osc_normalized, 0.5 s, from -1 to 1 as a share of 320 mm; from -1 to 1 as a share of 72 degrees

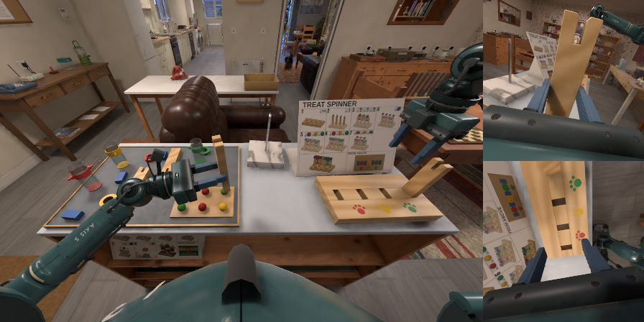R 449 -440 1077, 1 -1 -100, -99 -10 -1, 61. L 417 57 1033, 32 -95 3, -95 -32 0, 43. Base. Camera 113 0 1347, 74 0 -67, 0 -100 0

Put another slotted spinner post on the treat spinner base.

[-0.025, 0.424, 0.098, -0.005, -0.004, 0.047, -0.10, 0.000, 0.000, 0.000, 0.000, 0.000, 0.000, 0.39, 0.000, 0.000, 0.000]
